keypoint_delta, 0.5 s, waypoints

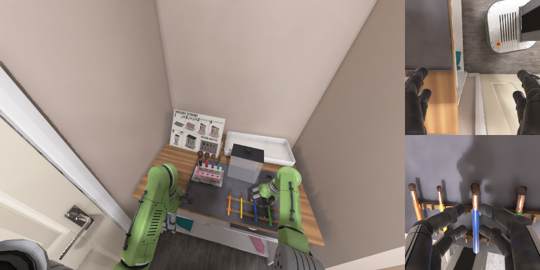R 293 728 348, -27 96 7, 93 28 -22, 18, tips 19 -17 147, 18 17 146, -18 17 147, -18 -17 147. L -111 619 254, 5 100 3, -26 4 -96, 126, tips 18 74 147, 18 -74 147, -18 -74 147, -18 74 147. Base. Camera 1605, 0 62 78, 100 0 0

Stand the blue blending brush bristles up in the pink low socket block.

R499526500503501499495499501i500500500m500500500r500500500 L500500500500500500500500500 B500500500
